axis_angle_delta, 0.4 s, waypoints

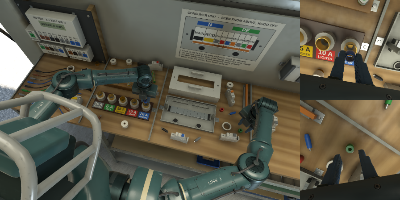R 496 -577 60, 1 1 -100, -70 -71 -1, 35. L 506 -86 90, 1 0 -100, 0 -100 0, 19. Base. Camera 26 -244 943, 49 14 -86, 25 -97 -1

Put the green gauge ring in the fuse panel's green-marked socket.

right position: 0.0 0.0 -0.5; rotation: -0.79 -0.61 -0.10 0.2
left position: 0.0 0.0 0.1; rotation: -0.78 0.46 -0.43 0.4; gripper: 0.0
base: 0.0 0.0 0.0
